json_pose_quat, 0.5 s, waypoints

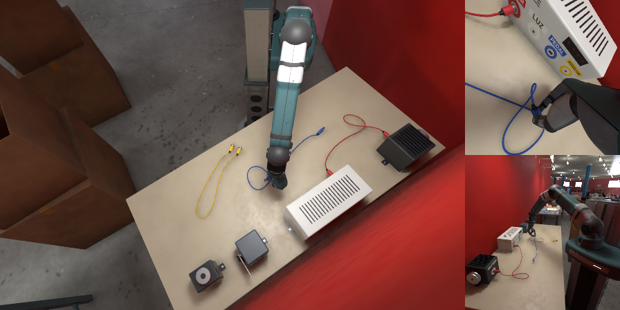R 8 -586 868, -42 34 -84, 54 -65 -53, 1, tips 14 35 124, 17 58 125, 7 45 63. Base. Camera -5 -950 1844, -15 42 -90, 99 14 -10
{"arm": {"position": [0.008, -0.586, 0.868], "rotation": [0.240, -0.898, -0.339, 0.142], "gripper": 0.001, "thumb": [0.014, 0.035, 0.124], "index": [0.017, 0.058, 0.125], "middle": [0.007, 0.045, 0.063]}, "base": [0.000, 0.000, 0.000]}

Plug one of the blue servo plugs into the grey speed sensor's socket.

{"arm": {"position": [-0.021, -0.635, 0.867], "rotation": [0.117, -0.745, -0.569, 0.326], "gripper": 0.000, "thumb": [0.015, 0.042, 0.122], "index": [0.017, 0.051, 0.123]}}
